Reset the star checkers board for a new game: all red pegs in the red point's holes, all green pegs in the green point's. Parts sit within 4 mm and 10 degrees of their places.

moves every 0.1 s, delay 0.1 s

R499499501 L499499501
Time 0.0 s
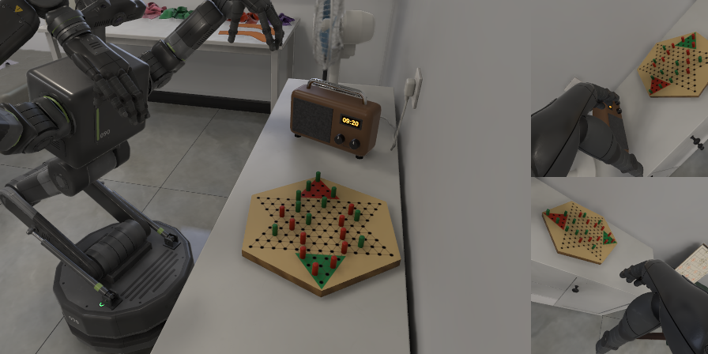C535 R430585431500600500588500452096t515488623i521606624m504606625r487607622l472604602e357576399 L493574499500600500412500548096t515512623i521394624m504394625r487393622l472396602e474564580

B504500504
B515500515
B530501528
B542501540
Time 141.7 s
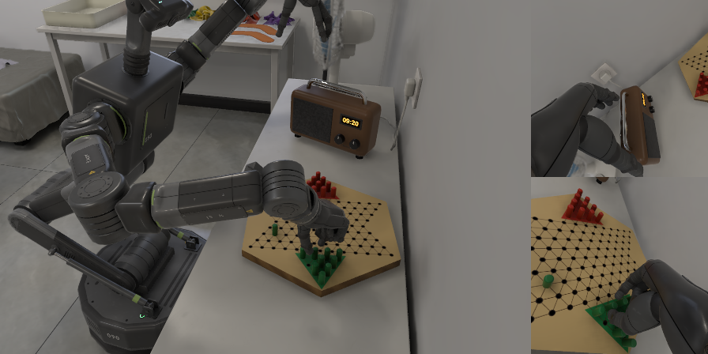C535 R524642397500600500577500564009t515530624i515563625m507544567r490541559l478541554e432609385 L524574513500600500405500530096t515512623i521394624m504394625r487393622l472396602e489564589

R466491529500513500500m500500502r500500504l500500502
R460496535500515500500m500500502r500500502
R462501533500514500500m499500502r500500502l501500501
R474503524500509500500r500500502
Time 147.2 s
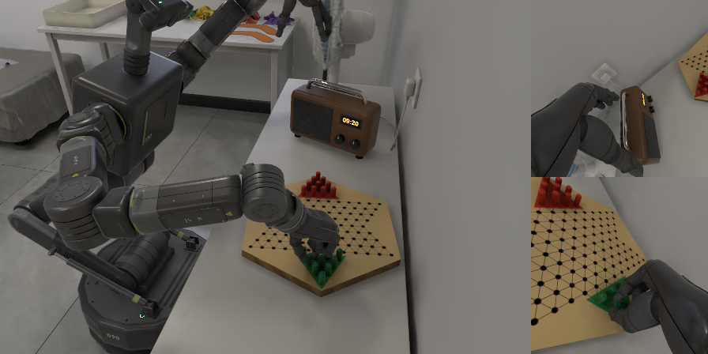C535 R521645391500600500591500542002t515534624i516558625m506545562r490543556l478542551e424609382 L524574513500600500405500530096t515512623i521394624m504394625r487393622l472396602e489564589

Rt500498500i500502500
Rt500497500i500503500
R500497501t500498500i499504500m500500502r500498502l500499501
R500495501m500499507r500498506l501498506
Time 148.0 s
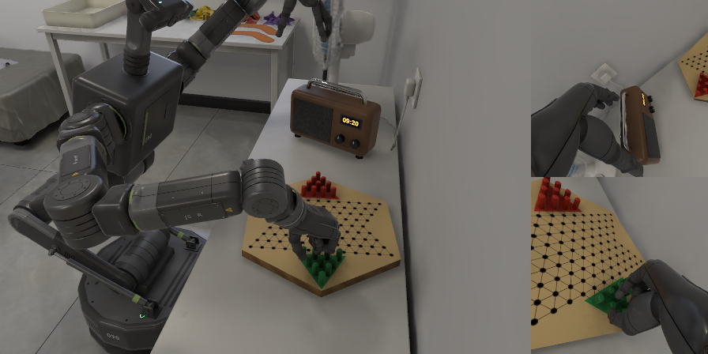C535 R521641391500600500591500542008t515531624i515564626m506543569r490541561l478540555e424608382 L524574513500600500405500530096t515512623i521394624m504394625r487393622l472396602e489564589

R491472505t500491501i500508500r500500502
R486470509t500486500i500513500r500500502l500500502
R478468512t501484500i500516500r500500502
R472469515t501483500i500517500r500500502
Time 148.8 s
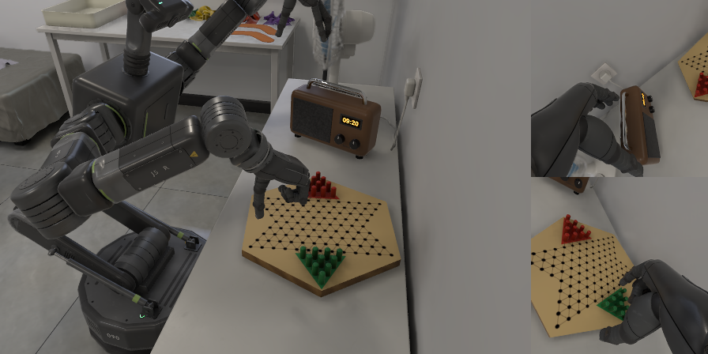C535 R506618400501600500591499542056t515499625i515596626m506543574r490540566l479540559e414601380 L524574513500600500405500530096t515512623i521394624m504394625r487393622l472396602e489564589

R468488518e481499497
R470494517500500501500m500500501e481503497
R474496515
R479498512
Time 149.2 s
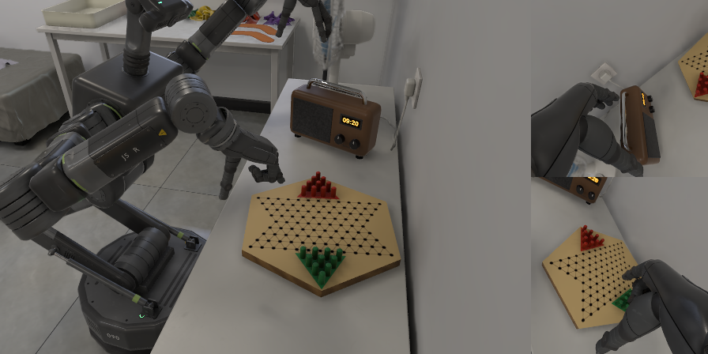C535 R493613407501600500591500542072t515488623i515605624m506543574r490540566l478539560e405600379 L524574513500600500405500530096t515512623i521394624m504394625r487393622l472396602e489564589

R486499508
R492498505
hold
hold
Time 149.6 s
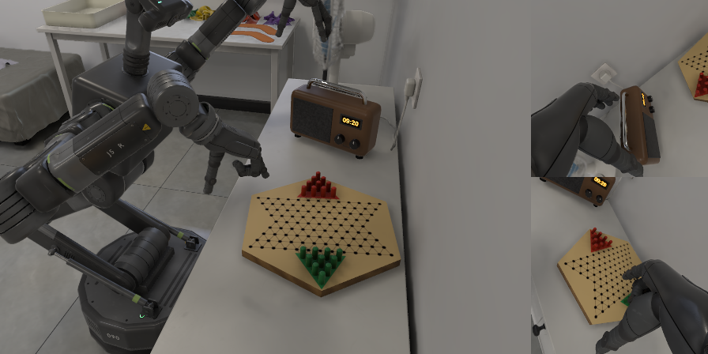C535 R486613410500600500591500542072t515488623i515605624m506543575r490540566l478539560e400602378 L524574513500600500405500530096t515512623i521394624m504394625r487393622l472396602e489564589

R499499501
hold
hold
hold
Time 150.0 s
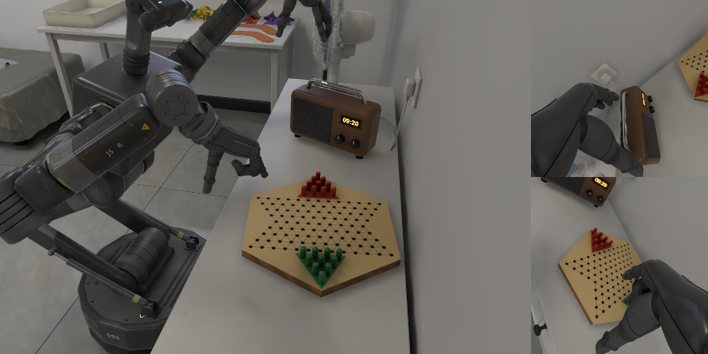C535 R486613410500600500591500542072t515488623i515605624m506543575r490540566l478539560e400602378 L524574513500600500405500530096t515512623i521394624m504394625r487393622l472396602e489564589

hold
hold
hold
hold
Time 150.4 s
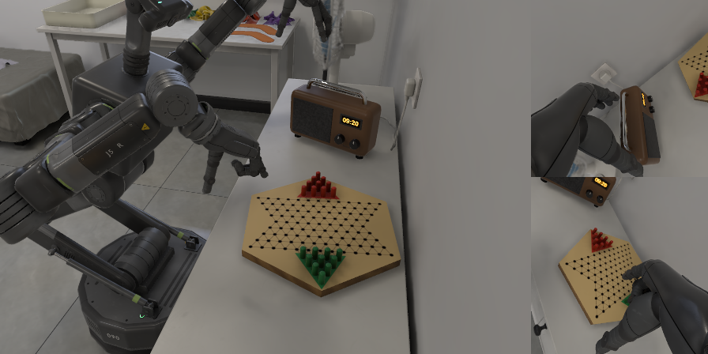C535 R486613410500600500591500542072t515488623i515605624m506543575r490540566l478539560e400602378 L524574513500600500405500530096t515512623i521394624m504394625r487393622l472396602e489564589

done
